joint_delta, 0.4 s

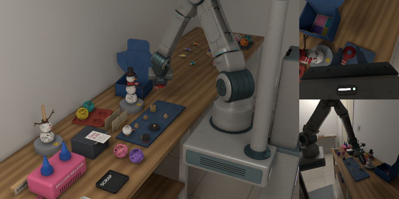R joints 41 37 22 125 71 -37 140, 494 -274 139, 27 -55 -79, -90 -44 0, 37. Torso joints 588. Base. Camera -260 1284 952, 41 -79 -46, -89 -46 -1

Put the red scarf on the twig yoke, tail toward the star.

R498370546499692548275497 B500500500
